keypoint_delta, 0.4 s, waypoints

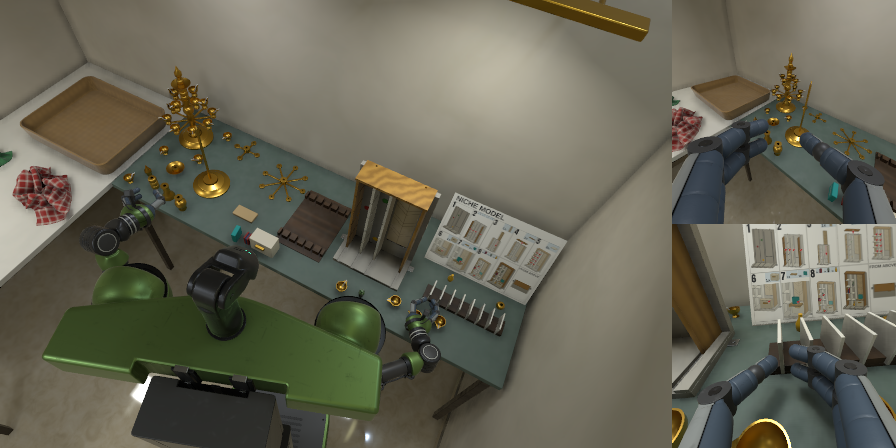R 432 1424 628, 48 26 84, 87 -2 -49, 12, tips 0 -15 146, 12 14 146, -12 14 147. L -513 1054 797, -12 35 93, 99 0 13, 34, tips 0 26 145, 12 -25 147, -12 -25 146. Base. Camera 2276, 5 83 56, 100 -6 0

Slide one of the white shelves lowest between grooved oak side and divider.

R514507527503497498495498502t500500500i500500500m500500500 L500500500496500500505500501t500500500i500500500m500500500 B500500500
